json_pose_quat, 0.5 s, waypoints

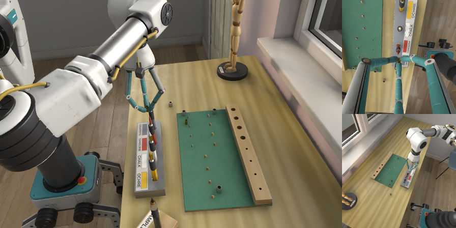R 463 -224 919, 0 0 -100, -88 47 0, 5, tips 0 -9 199, 8 5 199, -8 4 199. Base. Camera 499 -843 1411, 4 76 -65, 99 -12 -8
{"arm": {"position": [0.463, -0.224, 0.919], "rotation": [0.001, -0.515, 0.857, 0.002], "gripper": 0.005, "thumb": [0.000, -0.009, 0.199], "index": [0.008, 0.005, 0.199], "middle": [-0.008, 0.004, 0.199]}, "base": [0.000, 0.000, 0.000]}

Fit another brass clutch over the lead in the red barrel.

{"arm": {"position": [0.465, -0.233, 0.912], "rotation": [0.001, -0.515, 0.857, -0.001], "gripper": 0.000, "thumb": [0.000, -0.003, 0.197], "index": [0.000, 0.000, 0.196], "middle": [0.000, 0.001, 0.196]}}
